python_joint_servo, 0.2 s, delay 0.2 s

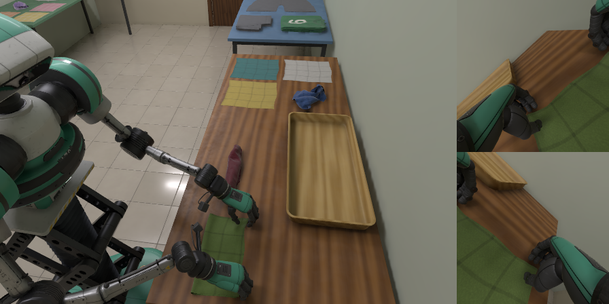R joints 31 24 -39 86 13 -56 33, 580 -126 801, 11 1 -99, 99 12 11, 25, tips 15 26 124, 21 67 125, 4 67 125, -12 68 122, -28 69 109. L joints 26 13 -31 85 4 -59 27, 578 97 799, 10 -1 -100, -99 10 -10, 25, tips 15 -27 124, 21 -67 125, 4 -67 125, -12 -67 122, -27 -70 109. Torso joints 299. Base. Camera 654 -532 1680, -14 74 -66, 99 15 -3
right.servo_j([0.536, 0.419, -0.683, 1.509, 0.219, -0.975, 0.573])
right.gripper.move(0.025)
right.move_thumb(0.015, 0.026, 0.124)
right.move_index(0.021, 0.067, 0.125)
right.move_middle(0.004, 0.067, 0.125)
right.move_ring(-0.012, 0.068, 0.122)
right.move_little(-0.028, 0.069, 0.109)
left.servo_j([0.462, 0.231, -0.542, 1.487, 0.070, -1.034, 0.475])
left.gripper.move(0.025)
left.move_thumb(0.015, -0.027, 0.124)
left.move_index(0.021, -0.067, 0.125)
left.move_middle(0.004, -0.067, 0.125)
left.move_ring(-0.012, -0.067, 0.122)
left.move_little(-0.027, -0.070, 0.109)
torso.move(0.299)
base.move(0.000, 0.000, 0.000)

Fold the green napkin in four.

right.servo_j([0.561, 0.409, -0.681, 1.489, 0.233, -0.983, 0.559])
right.gripper.move(0.033)
right.move_thumb(0.015, 0.022, 0.124)
right.move_index(0.021, 0.071, 0.125)
right.move_middle(0.004, 0.071, 0.125)
right.move_ring(-0.012, 0.072, 0.122)
right.move_little(-0.027, 0.074, 0.109)
left.servo_j([0.490, 0.222, -0.538, 1.464, 0.082, -1.039, 0.463])
left.gripper.move(0.033)
left.move_thumb(0.015, -0.023, 0.124)
left.move_index(0.021, -0.071, 0.125)
left.move_middle(0.004, -0.071, 0.125)
left.move_ring(-0.012, -0.072, 0.122)
left.move_little(-0.027, -0.074, 0.109)
